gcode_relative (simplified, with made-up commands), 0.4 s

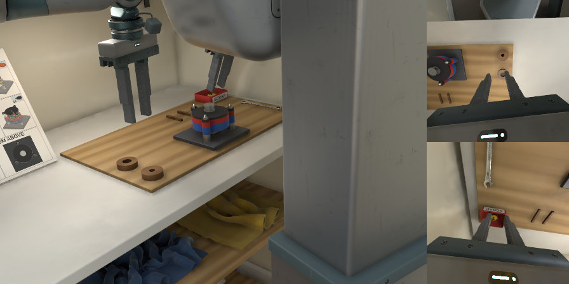R 791 -366 65, 36 9 -93, -27 96 -1, 37. L 524 8 138, 1 0 -100, -38 92 0, 40. Base. Camera -421 400 486, 79 -48 -39, -54 -84 -7

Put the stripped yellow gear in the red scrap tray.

T1 G91 G1 X-64.6 Y6.8 Z29.8
T2 G91 G1 X-0.3 Y-0.4 Z0.2
